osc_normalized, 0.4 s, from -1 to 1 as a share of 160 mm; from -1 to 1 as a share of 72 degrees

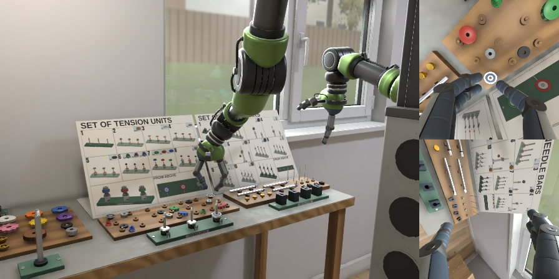R 456 -267 256, 69 -8 -72, 72 4 69, 126, tips 0 -75 146, 12 74 147, -12 74 147. L 556 77 55, -2 -3 -100, 67 75 -4, 24, tips 0 21 145, 12 -20 146, -12 -20 147. Base. Camera -420 669 423, 84 -50 -19, -51 -86 2

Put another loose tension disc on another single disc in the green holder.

[0.000, 0.000, 0.000, 0.000, 0.000, 0.000, -1.00, 0.000, 0.000, 0.000, 0.000, 0.000, 0.000, 0.000, 0.000, 0.000, 0.006, 0.000, -0.017, 0.000, 0.000, 0.000, 0.62, 0.000, 0.000, 0.000, 0.000, 0.000, 0.000, 0.000, 0.000, 0.000, 0.000, 0.000, 0.000]
